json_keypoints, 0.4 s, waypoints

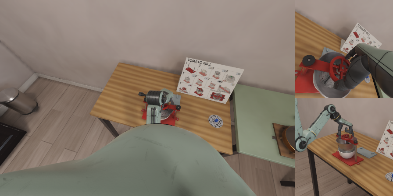R 520 8 206, -2 -4 -100, 92 -38 0, 62, tips 20 4 149, 20 115 151, 8 54 76, -14 51 67. Camera 97 15 941, 51 11 -85, 22 -98 0
{"arm": {"points": [522.8, 13.0, 326.1, 482.5, 23.4, 206.4, 557.9, -7.8, 206.1], "thumb": [20.1, 3.9, 148.8], "index": [19.6, 115.3, 151.0], "middle": [8.1, 53.9, 76.2], "ring": [-13.5, 51.1, 67.4]}}

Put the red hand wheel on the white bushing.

{"arm": {"points": [523.1, 13.7, 328.3, 481.1, 23.7, 208.6, 559.3, -7.5, 208.2], "thumb": [20.0, 1.3, 148.7], "index": [19.5, 117.4, 150.7], "middle": [8.1, 53.4, 76.5], "ring": [-13.5, 50.7, 68.2]}}
